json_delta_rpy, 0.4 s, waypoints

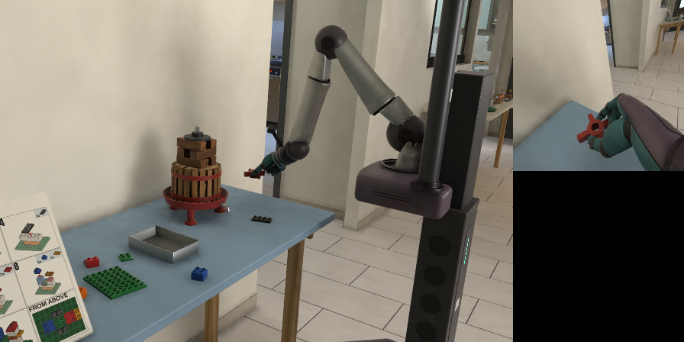R 578 12 111, 70 23 -67, 32 -95 0, 17, tips 15 25 124, 15 68 125, 6 45 63, -10 43 56, -22 42 51. Base. Camera -402 1540 620, 52 -81 -27, -83 -55 5

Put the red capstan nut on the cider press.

{"arm": {"position": {"x": 51.1, "y": 30.7, "z": 156.0}, "rotation": {"roll": 1.0, "pitch": -0.7, "yaw": 27.8}, "grip": 0.02, "thumb": {"thumb_x": 2.1, "thumb_y": 14.8, "thumb_z": -3.9}, "index": {"index_x": 2.1, "index_y": -15.0, "index_z": -3.9}, "middle": {"middle_x": 0.0, "middle_y": 0.0, "middle_z": -0.1}, "ring": {"ring_x": -0.1, "ring_y": 0.2, "ring_z": -0.3}, "little": {"little_x": 0.5, "little_y": -0.4, "little_z": 0.4}}, "base": {"forward": 0.1, "left": 0.1, "turn_left": 0.0}}
